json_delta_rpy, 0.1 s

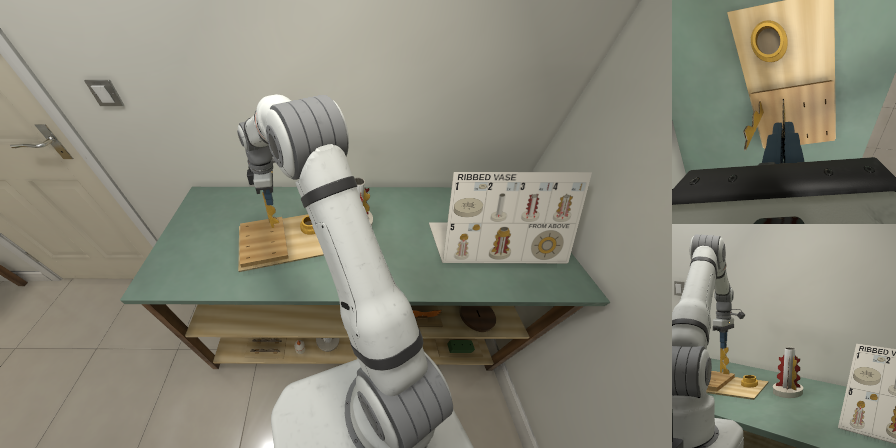R 675 127 979, 1 1 -100, -99 14 -1, 2. Camera 0 125 1525, 66 -22 -71, -31 -95 0

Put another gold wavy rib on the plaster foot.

{"arm": {"position": {"x": -9.8, "y": -14.4, "z": -0.1}, "rotation": {"roll": 0.1, "pitch": 0.4, "yaw": -8.8}, "grip": 0.00}}
